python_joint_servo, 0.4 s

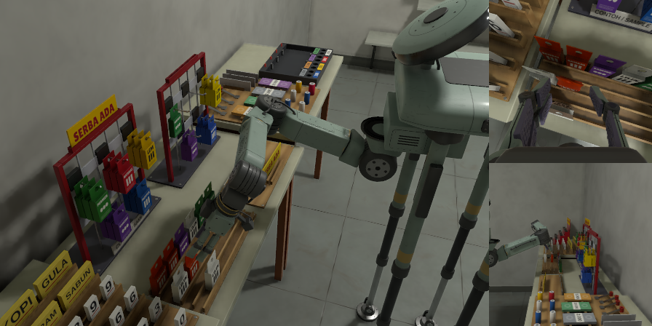R joints 0 110 -83 97 -99 93 -93, 663 415 897, 49 9 -87, 17 -98 0, 61. Torso joints 527. Base. Camera 369 1159 1729, 18 -79 -59, -97 -23 0
arm.servo_j([0.001, 1.916, -1.449, 1.689, -1.736, 1.623, -1.627])
arm.gripper.move(0.061)
torso.move(0.527)
base.move(0.000, 0.000, 0.000)

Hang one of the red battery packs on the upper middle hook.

arm.servo_j([0.006, 1.874, -1.506, 1.705, -1.784, 1.583, -1.595])
